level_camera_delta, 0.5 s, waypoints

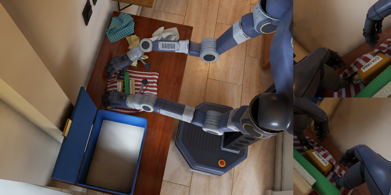R -142 1207 602, -37 90 -25, -83 -44 -34, 36, tips 14 21 124, 21 72 125, 4 72 125, -12 73 122, -28 75 110. L -154 1206 475, -44 89 15, 87 46 -17, 35, tips 15 -22 125, 21 -72 126, 4 -72 125, -12 -73 122, -28 -75 109. Base. Camera 1233, 2 93 37, 100 -2 0

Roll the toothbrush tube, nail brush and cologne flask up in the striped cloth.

R495503499505502487502t499498500i500501500m500499501r500500500l500500500 L499501500499500499502t498503500i500500500m500500500r500500500l500500500 B500500500
